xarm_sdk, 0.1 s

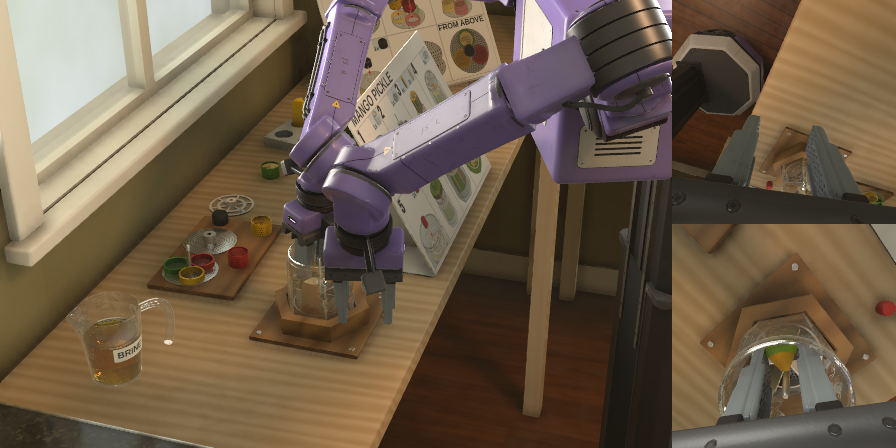R 464 90 85, 9 -11 -99, -78 -62 0, 28. L 400 334 167, -2 -21 -98, 99 -12 1, 46. Base. Camera 466 1516 944, -2 -88 -48, -100 4 -3
right.set_servo_cartesian([463.5, 90.3, 84.7, -179.7, -8.1, -51.7])
right.set_gripper_position(250)
left.set_servo_cartesian([400.1, 334.4, 167.0, 179.7, 12.4, 83.1])
left.set_gripper_position(414)
base.move(0.0, 0.0, 0.0)

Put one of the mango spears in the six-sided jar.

right.set_servo_cartesian([463.4, 90.1, 84.5, -179.7, -8.1, -51.7])
right.set_gripper_position(215)
left.set_servo_cartesian([400.1, 334.3, 167.0, 179.7, 12.3, 83.1])
base.move(0.2, 0.0, 0.0)
